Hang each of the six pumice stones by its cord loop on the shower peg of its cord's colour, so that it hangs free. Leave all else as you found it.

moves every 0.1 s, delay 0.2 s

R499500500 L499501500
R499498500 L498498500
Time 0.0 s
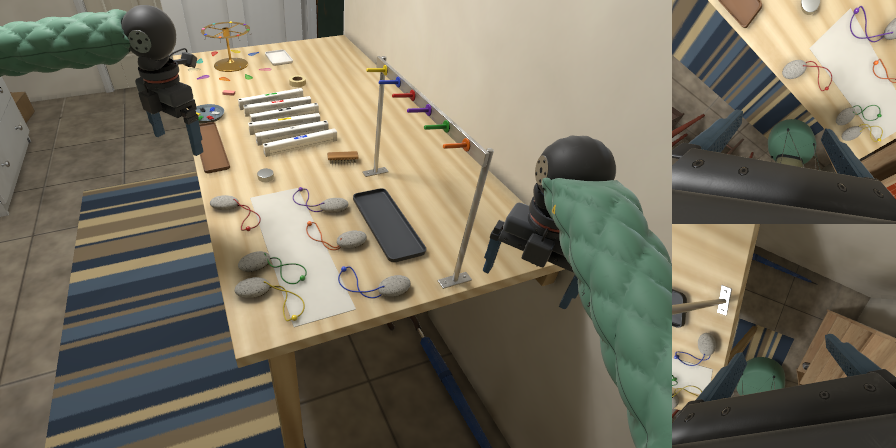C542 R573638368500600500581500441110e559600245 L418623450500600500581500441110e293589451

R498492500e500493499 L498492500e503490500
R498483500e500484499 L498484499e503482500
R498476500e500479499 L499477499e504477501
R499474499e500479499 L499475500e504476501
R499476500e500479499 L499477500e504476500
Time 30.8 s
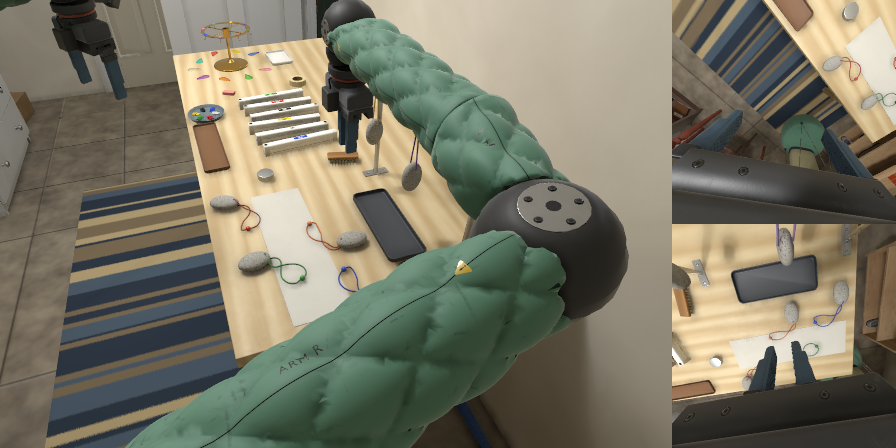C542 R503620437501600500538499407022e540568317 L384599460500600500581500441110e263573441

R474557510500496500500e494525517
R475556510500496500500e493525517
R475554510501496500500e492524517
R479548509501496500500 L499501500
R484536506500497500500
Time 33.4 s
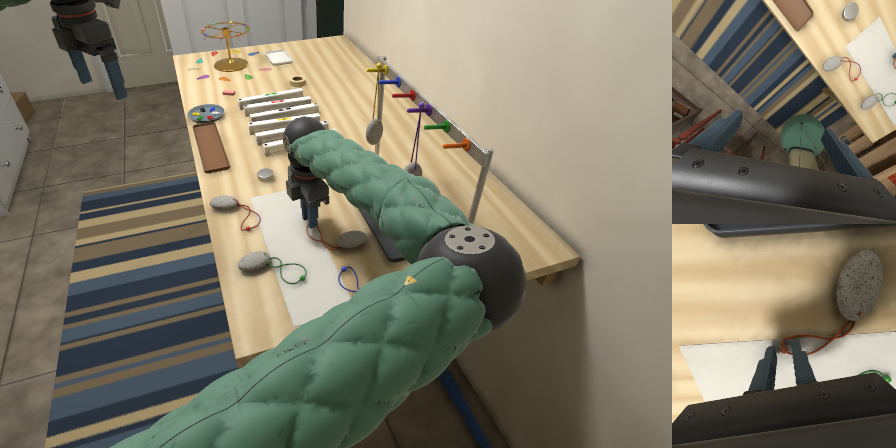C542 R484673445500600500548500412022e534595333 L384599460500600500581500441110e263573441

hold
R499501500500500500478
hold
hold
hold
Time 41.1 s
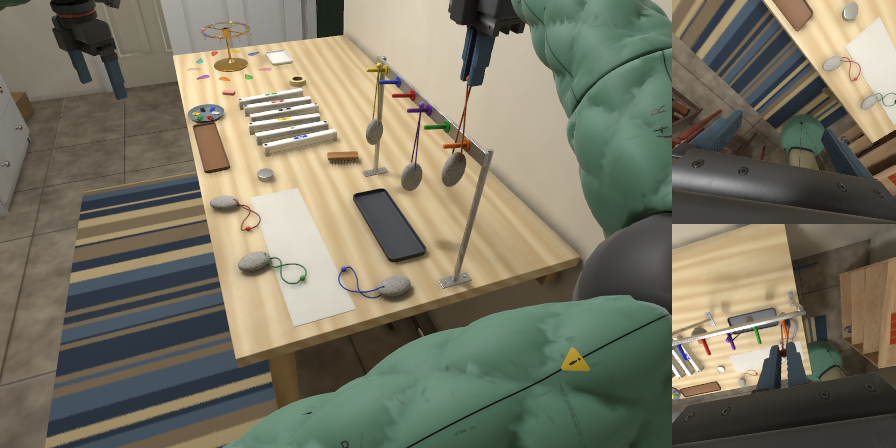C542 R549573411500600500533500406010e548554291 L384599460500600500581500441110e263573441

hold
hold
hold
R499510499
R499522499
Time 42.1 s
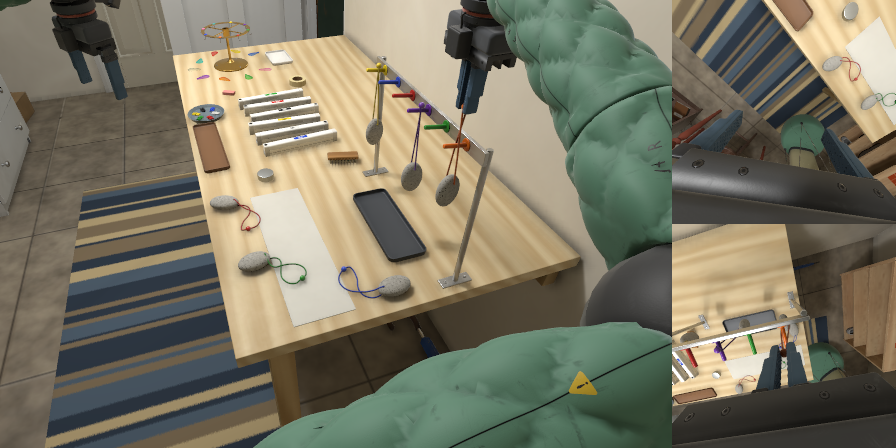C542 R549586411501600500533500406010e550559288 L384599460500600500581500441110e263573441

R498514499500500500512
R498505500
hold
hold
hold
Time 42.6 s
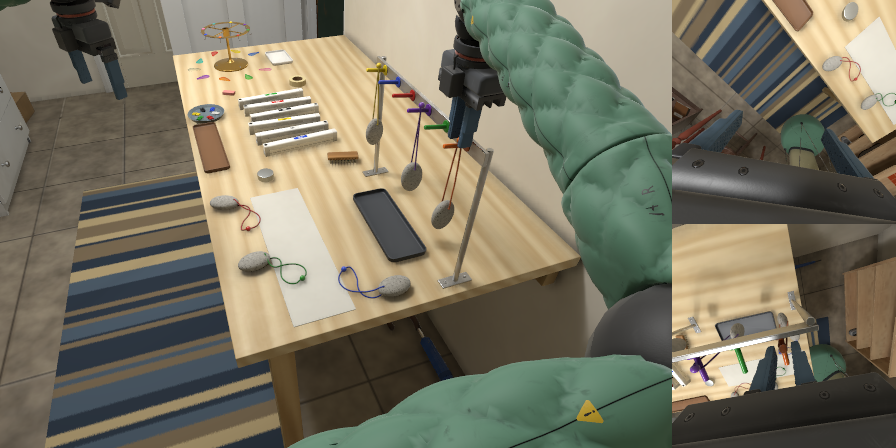C542 R549598410500600500533500406022e552565287 L384599460500600500581500441110e263573441

hold
hold
hold
hold
hold
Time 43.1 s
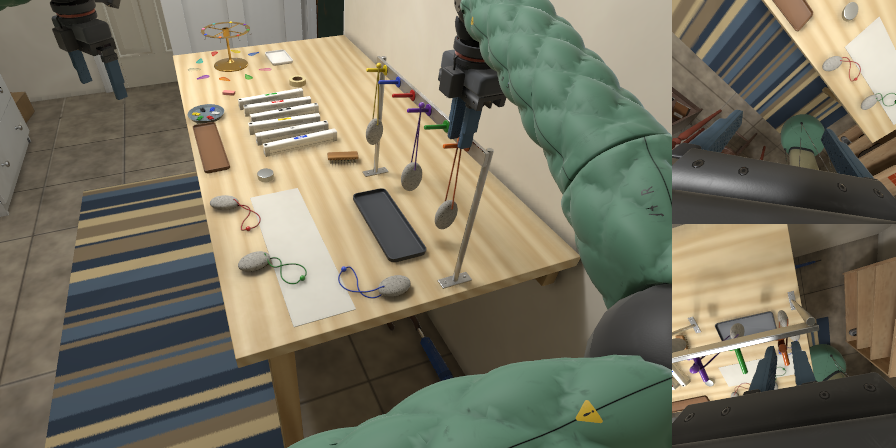C542 R549598410500600500533500406022e552565287 L384599460500600500581500441110e263573441

hold
hold
hold
hold
hold
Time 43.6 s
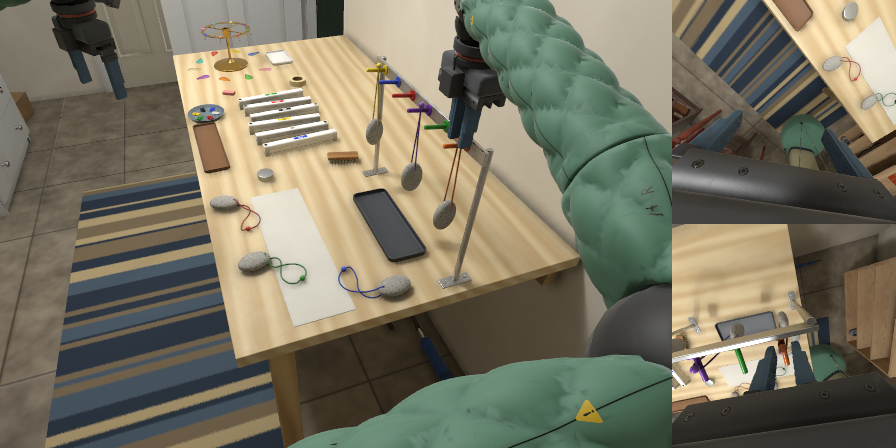C542 R549598410500600500533500406022e552565287 L384599460500600500581500441110e263573441

R490499497
R479498493
R464498487e502496490
R451500484e502495488
R444509484500499500500e502499491
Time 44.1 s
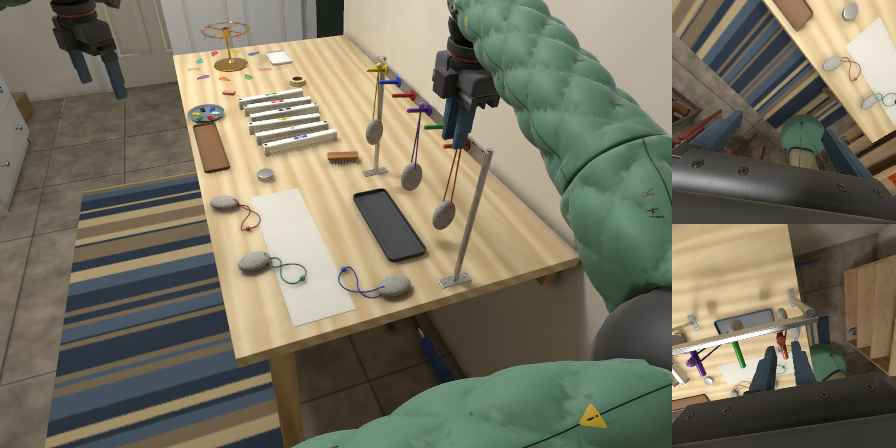C542 R545598409500600500533500406022e552565286 L384599460500600500581500441110e263573441

R445522487500497500500e502505496 L498501500
R451537493500494501500
R457549497499491501500
R463555500499489501500
R464556501500488500500e502522511
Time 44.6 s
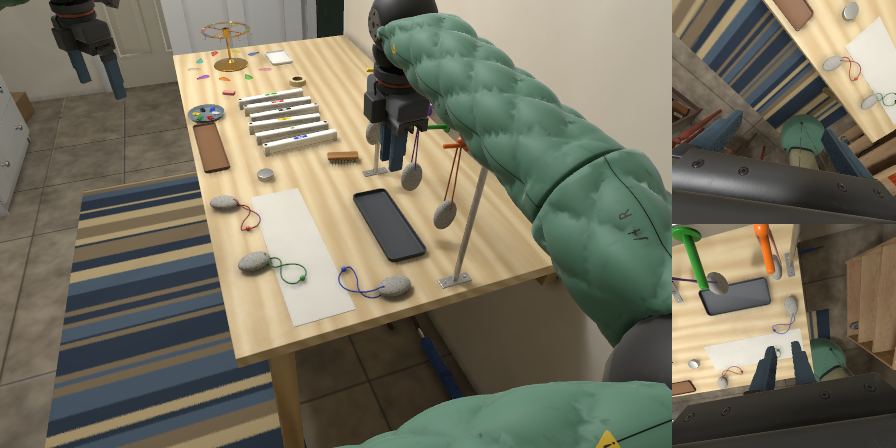C542 R518606402501600501538500407022e553566283 L384599460500600500581500441110e263573441

R464555501500488500500e500520514
R463555501500488500500e499521516
R465555501500488500500e499524516
R466554501500489500500e498524517
R466553501500489501500e497524518
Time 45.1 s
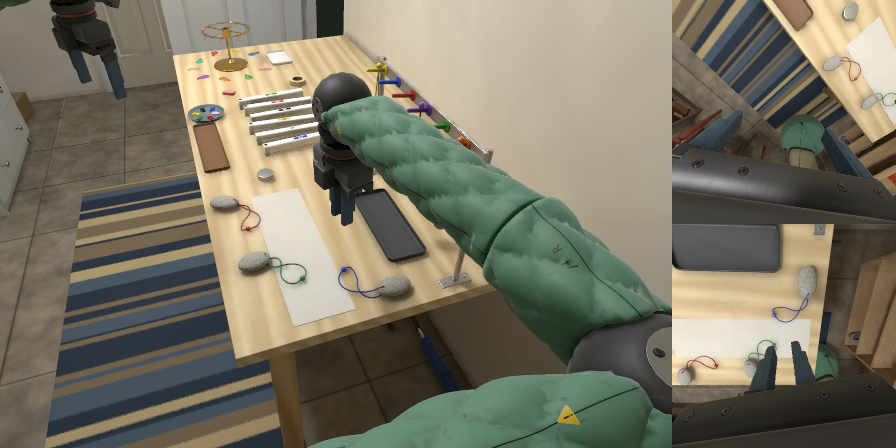C542 R499636403501600500556499417022e554577291 L384599460500600500581500441110e263573441

R469547502501490501500e496521517
R477536501501493500500e496517514
R484524500500495500500
R492511500
R496505500
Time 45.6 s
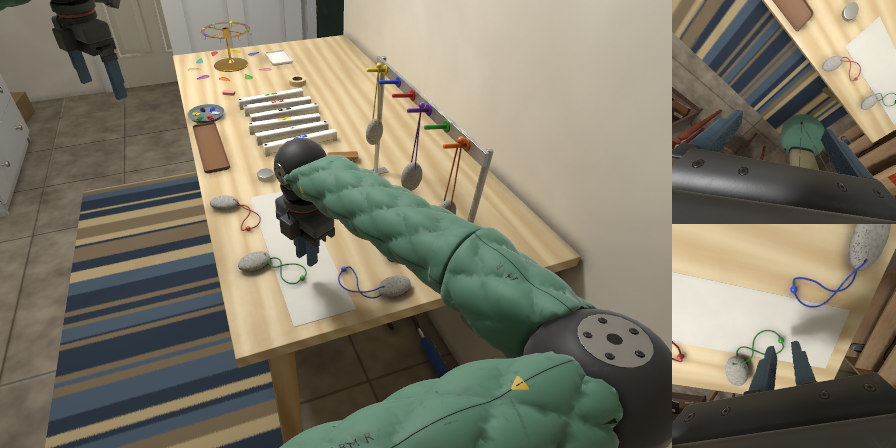C542 R484661404500600500570500429022e552589300 L384599460500600500581500441110e263574441

R499500500
hold
hold
hold
R499507500
R499514500
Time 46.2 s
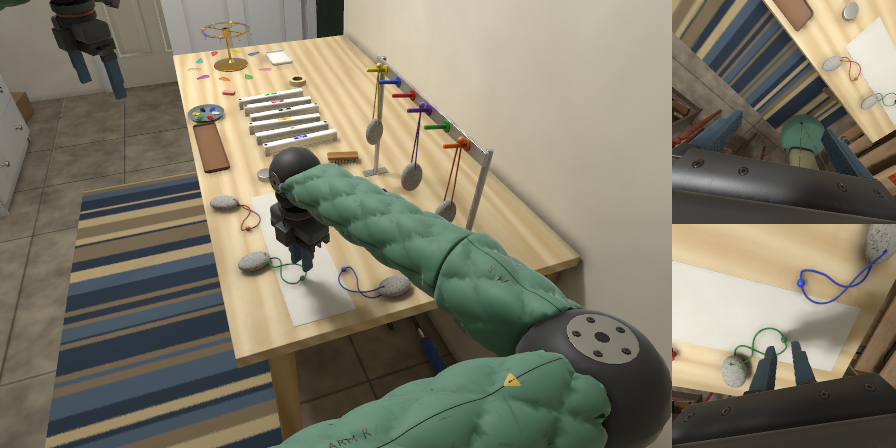C542 R482664404500600500572500431022e551590302 L384599460500600500581500441110e263573441

R499519500
R499519500
R499516499
R499511500
R498507500
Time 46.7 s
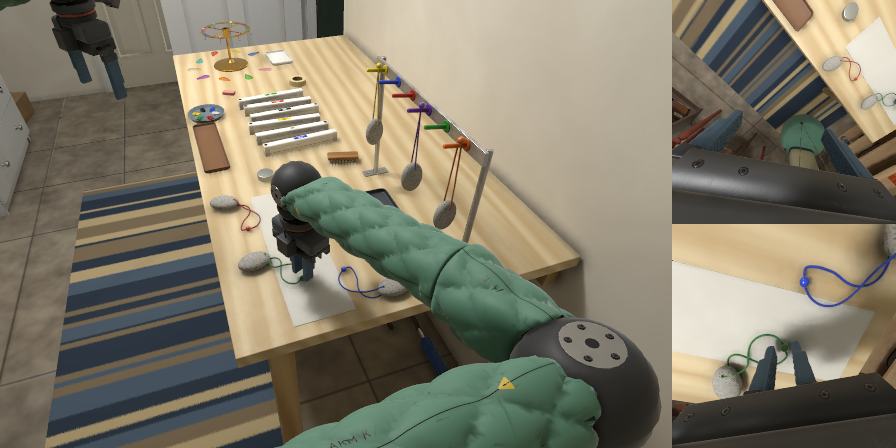C542 R482672404500600500572500431022e551594302 L384599460500600500581500441110e263573441

R498504500
hold
hold
R499501500500500499478
hold
R499500500
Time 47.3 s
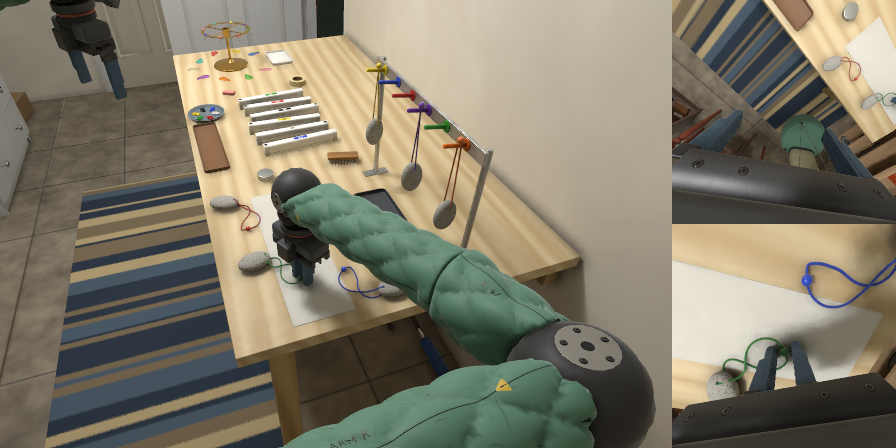C542 R482674404500600500572500431022e551596302 L384599460500600500581500441110e263573441

hold
hold
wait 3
R497492497500503500500
R495483494500506500500
R490476488500508500500
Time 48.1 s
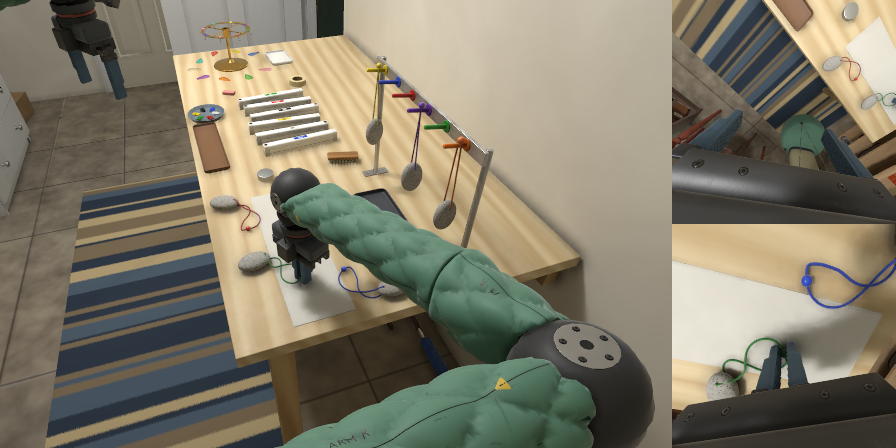C542 R482674404501600500572499431010e551596303 L384599460500600500581500441110e263573441

R484476480500511500500e504485489
R478487471500513500500e505490487
R474499465500514500500e505497487
R477503469500512500500e503500491
R484498478499509500500
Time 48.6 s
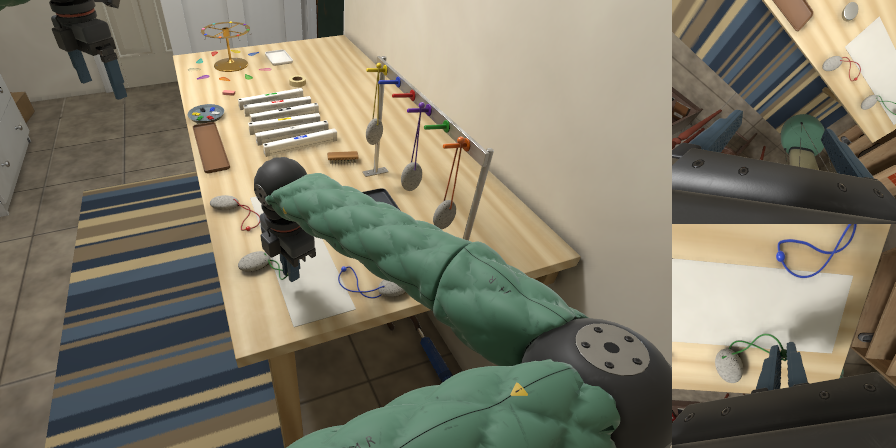C542 R476665395501600500559500419010e553590299 L384599460500600500581500441110e263573441

R490492486499506501500
R494489492500505501500
R497487496500505500500
R498486496500504500500
R498486496500504500500
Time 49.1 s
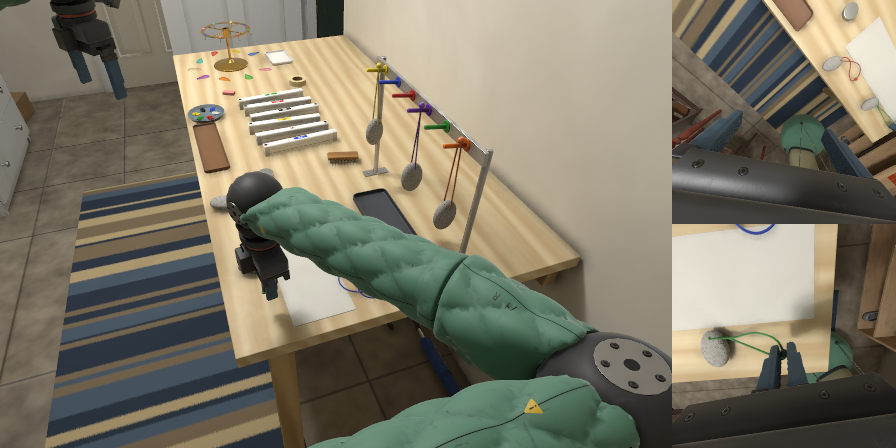C542 R468662384500600500545500411010e554589295 L384599460500600500581500441110e263573441

R498486496500504500500
R498486498499504499500
R498486500499504499500
R497485502500504500500
R496484505500504500500e499489501
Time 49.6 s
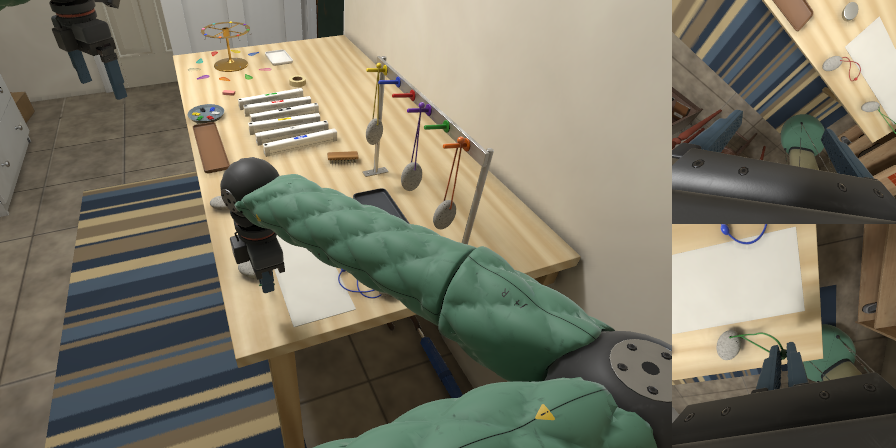C542 R468655382500600500538500408010e554586293 L384599460500600500581500441110e263573441

R495480514e495486510
R494476524e492486518
R494474530e490487522
R494470530e489483521
R495464521501500500500e492482512
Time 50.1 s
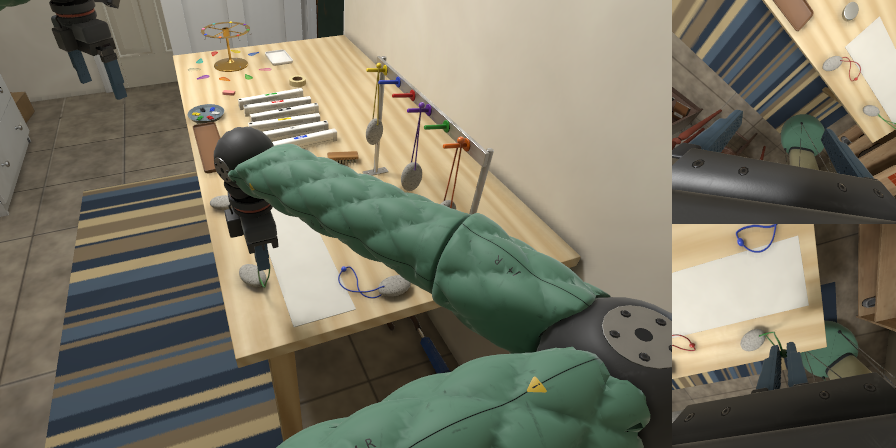C542 R466644388500600499533499406010e552580298 L384599460500600500581500441110e263573441

R498459510e495479502
R503454505
R509452504
R517452507
R523455509e499481490
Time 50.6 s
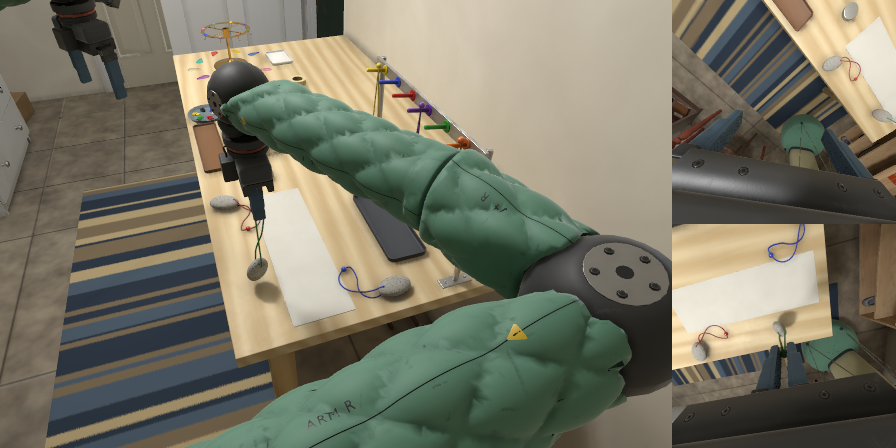C542 R466624398500600500533500406010e548569304 L384599460500600500581500441110e263573441

R530456511e499482490
R536459513e499484490
R543462516
R549463518
R551466519
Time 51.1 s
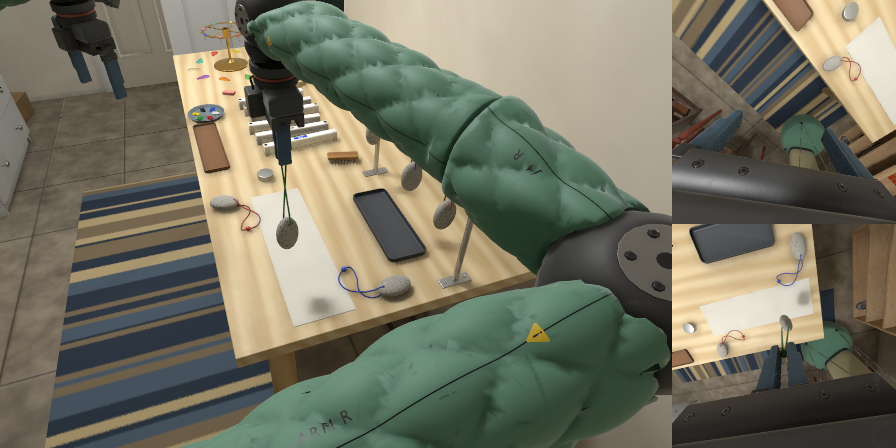C542 R480600403500600500533500406010e547560299 L384599460500600500581500441110e263573441

R550470518
R551473519e497493502
R549476519e495490504
R544479517
R540481515
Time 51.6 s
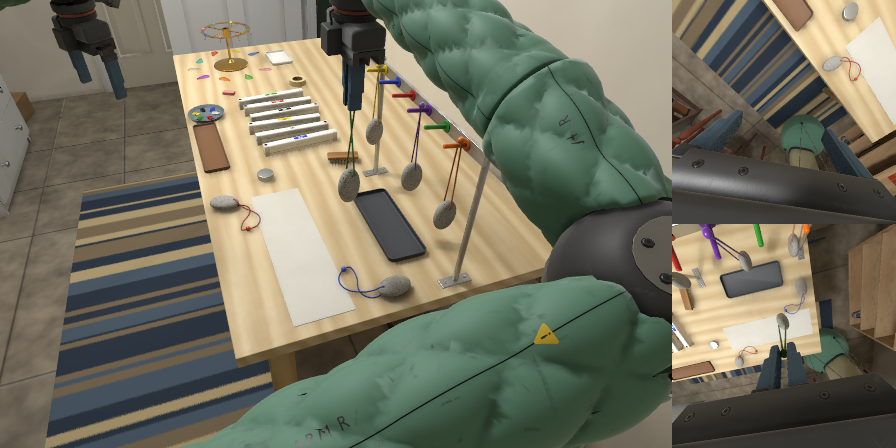C542 R508582413499600500533500406010e546557298 L384599460500600500581500441110e263573441

R532486512e493485504
R526489510e492481502
R519491507e494488503
R513496505
R506498503
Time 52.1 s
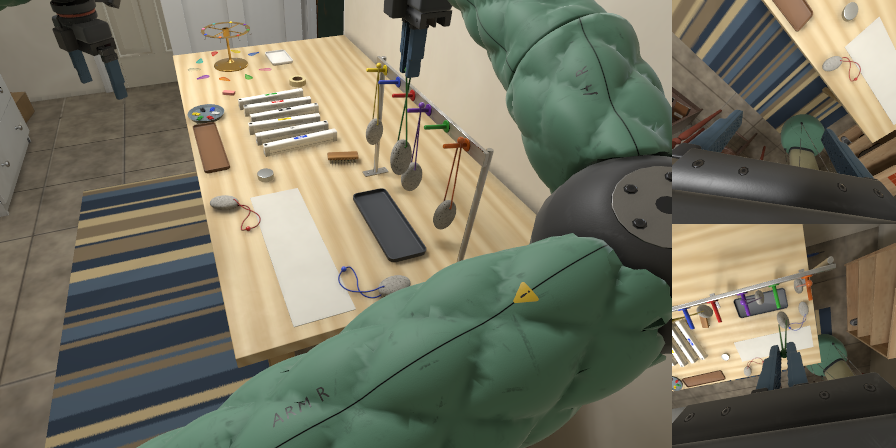C542 R528573421500600500533500406010e543550300 L384599460500600500581500441110e263573441

hold
hold
R498500499
hold
hold
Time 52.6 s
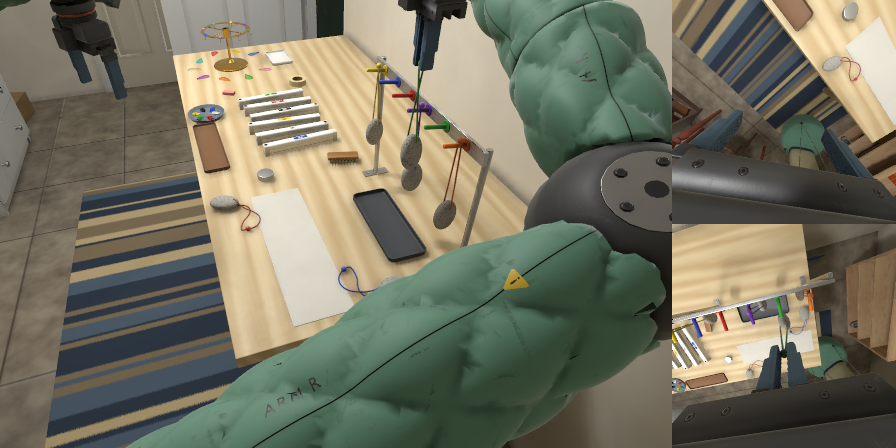C542 R532572422500600500533500406010e542549301 L384599460500600500581500441110e263573441

hold
hold
hold
hold
R499500500
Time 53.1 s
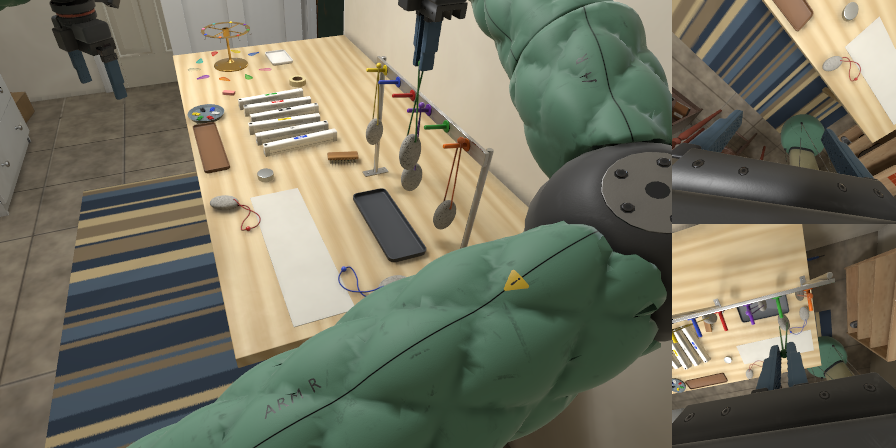C542 R532572422500600500533500406010e542549301 L384599460500600500581500441110e263573441

R504500502
R509500503
R511501504
R511501504
R510501504
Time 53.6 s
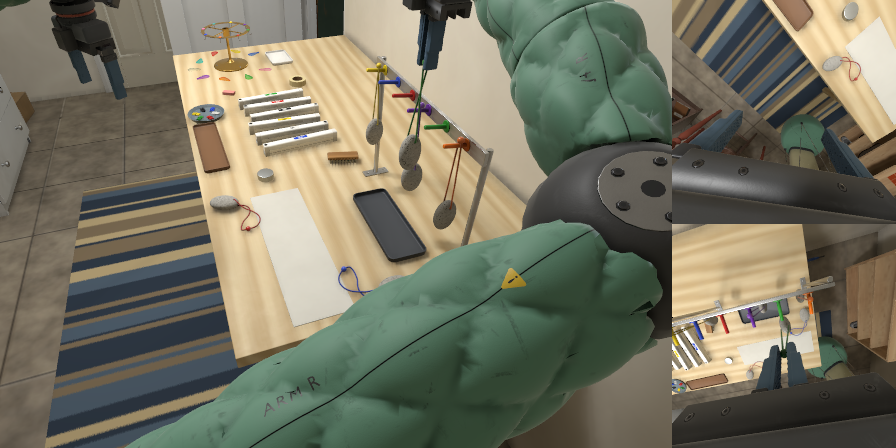C542 R534572423500600500533500406010e542550302 L384599460500600500581500441110e263573441

R510501504
R511502504
R511502503
R506501502
hold
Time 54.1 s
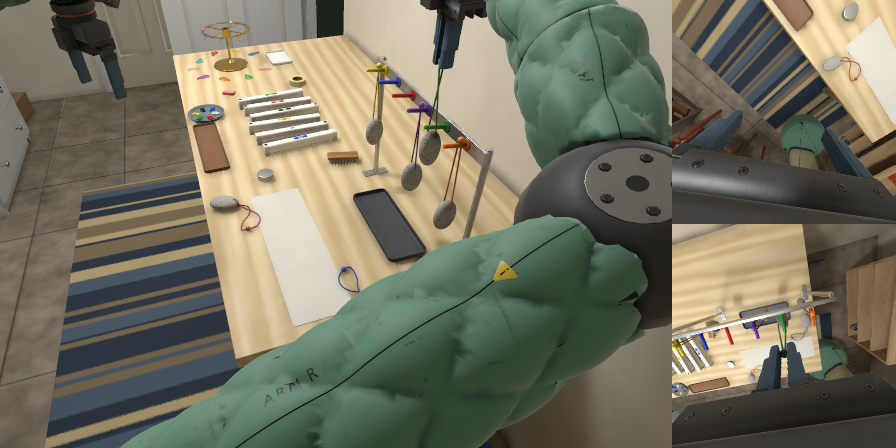C542 R541572425500600500533500406010e541551304 L384599460500600500581500441110e263573441

R498500500
hold
hold
R499510500
R499523500
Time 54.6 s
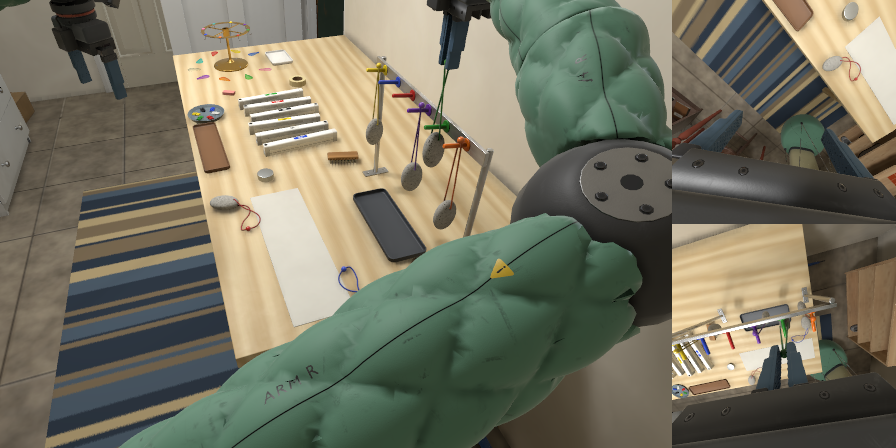C542 R543573426500600500533500406010e541551305 L384599460500600500581500441110e263573441

R499536500e508515495
R498541500e508515495
R497541500
R498536501
R498525500
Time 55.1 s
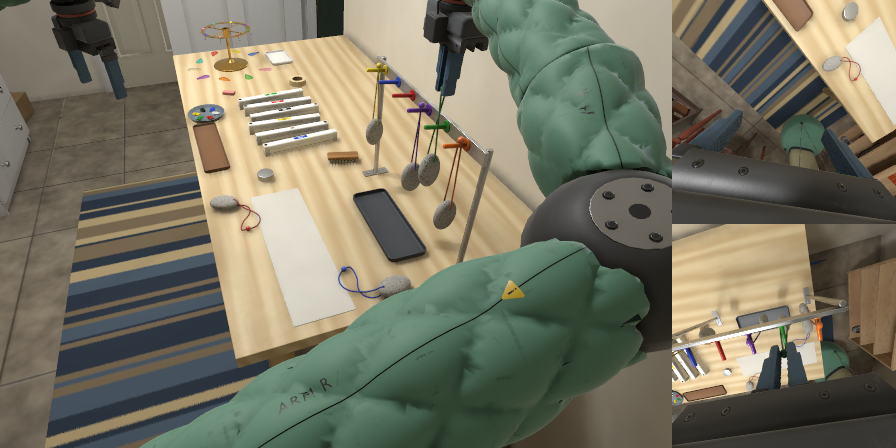C542 R543586426500600500533500406010e544556303 L384599460500600500581500441110e263573441

R498514500500500500512
R498504500
hold
hold
R499501500
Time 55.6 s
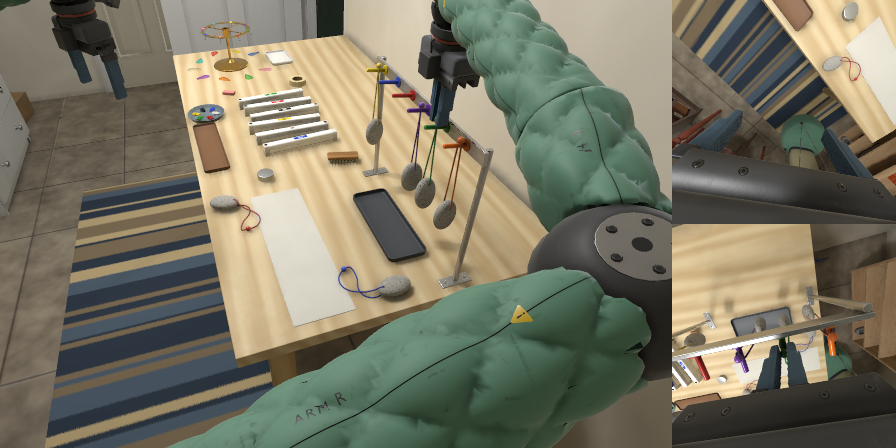C542 R543598426500600500533500406018e546562302 L384599460500600500581500441110e263573441

hold
hold
hold
hold
R489499496
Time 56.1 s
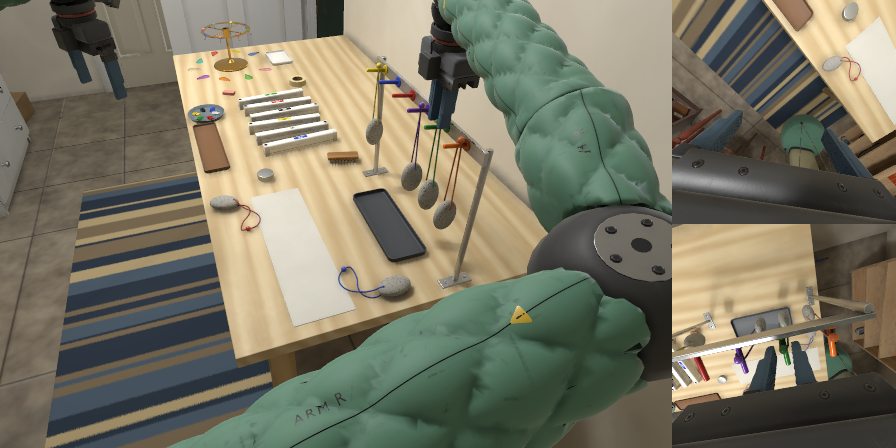C542 R543598426500600500533500406022e546562302 L384599460500600500581500441110e263573441

R477498492
R462497487
R450500483e503495489
R449514482500499500500e504499489
R453531483500497500500
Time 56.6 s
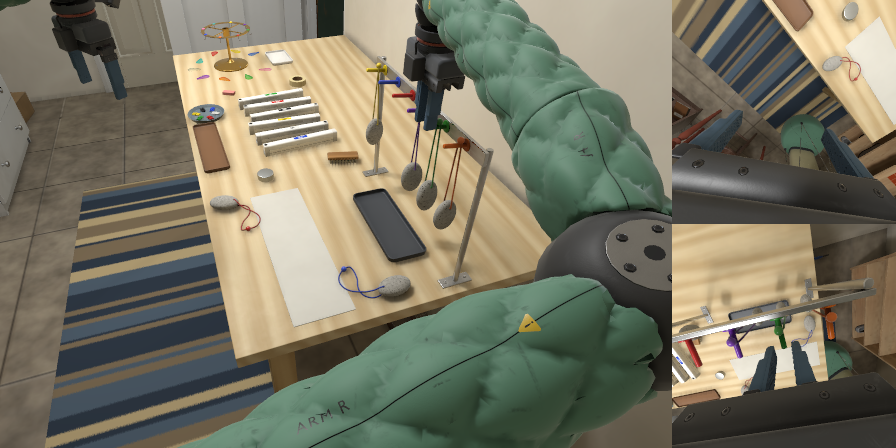C542 R534597423500600500533500406022e547561300 L384599460500600500581500441110e263573440

R466549487499495501500
R478559491499493501500
R483567492500491501500e508529498
R484565493500491500500e506526499
R483565493500491500500e505528501
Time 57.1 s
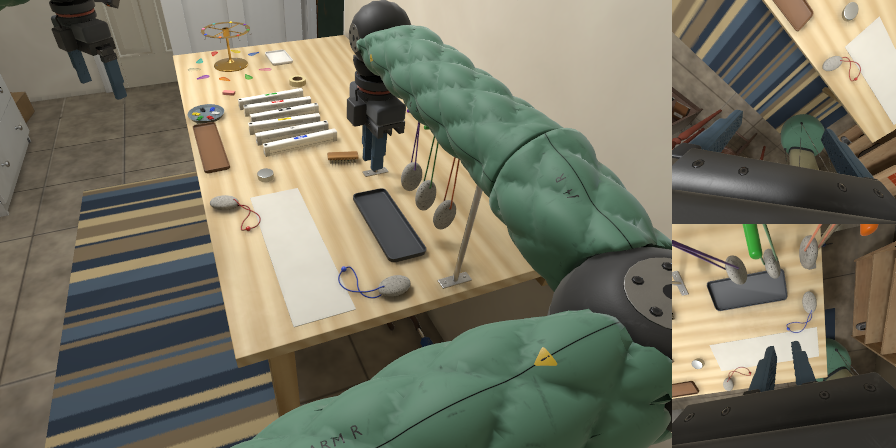C542 R514616415501600500540500408022e550568296 L384599460500600500581500441110e263573441

R483565493500491500500e504529502
R484562494500492500500
R486556494500492500500
R489543495500494500500
R492529496500496500500
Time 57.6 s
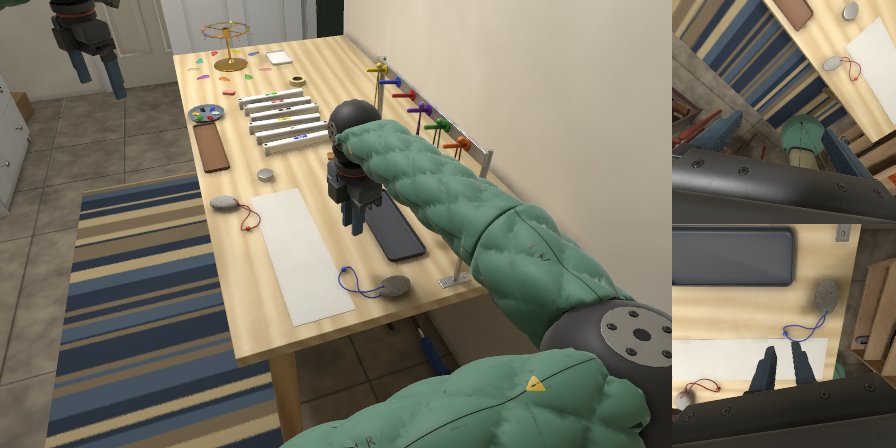C542 R506651412501600500554500416022e552582297 L384599460500600500581500441110e263573441

R495514499
hold
R499500500
hold
hold
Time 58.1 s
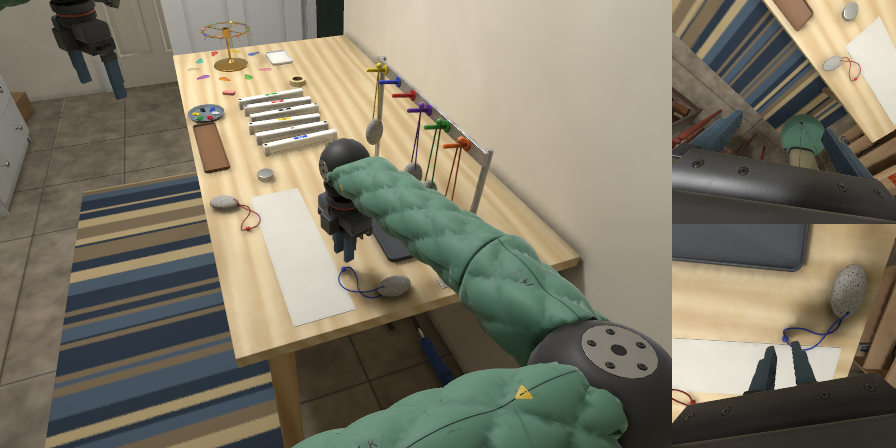C542 R503664411501600500560500420022e553589298 L384599460500600500581500441110e263573441

hold
R499507500
R500514499
R500519499
R500519500e500507501
R499516500e500505501
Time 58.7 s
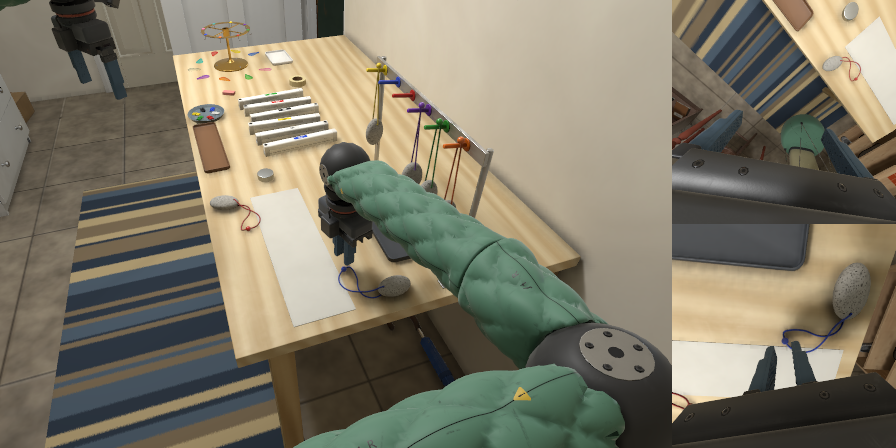C542 R503667410500600500560500420022e553591298 L384599460500600500581500441110e263573441

R498512499e500505500
R499508499e500502500
R499504500
R499500501
hold
